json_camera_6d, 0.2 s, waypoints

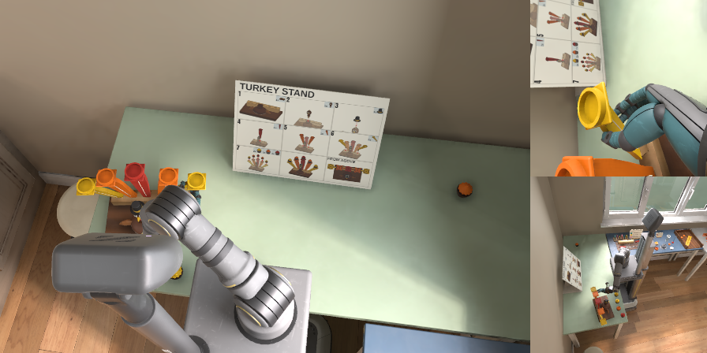R -215 29 1504, -9 -86 50, 65 33 68, 23, tips 12 21 104, 17 57 106, 3 56 105. Base. Camera 1474, -2 -43 -90
{"arm": {"position": [-0.215, 0.029, 1.504], "rotation": [0.751, -0.389, -0.533, 0.654, 0.328, 0.682], "gripper": 0.023, "thumb": [0.012, 0.021, 0.104], "index": [0.017, 0.057, 0.106], "middle": [0.003, 0.056, 0.105]}, "base": [0.000, 0.000, 0.000]}

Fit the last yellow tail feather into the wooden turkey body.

{"arm": {"position": [-0.215, 0.032, 1.509], "rotation": [0.751, -0.389, -0.533, 0.654, 0.328, 0.682], "gripper": 0.008, "thumb": [0.013, 0.037, 0.100], "index": [0.017, 0.046, 0.103], "middle": [0.003, 0.051, 0.104]}, "base": [0.000, 0.000, 0.000]}
